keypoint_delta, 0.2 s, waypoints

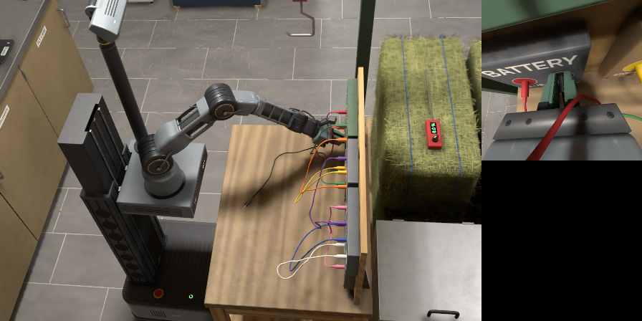R 201 1707 1376, 84 53 -9, -11 0 -99, 12. Base. Camera 1812, -8 79 60, 99 10 0

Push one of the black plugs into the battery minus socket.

R498499501502501517497500478
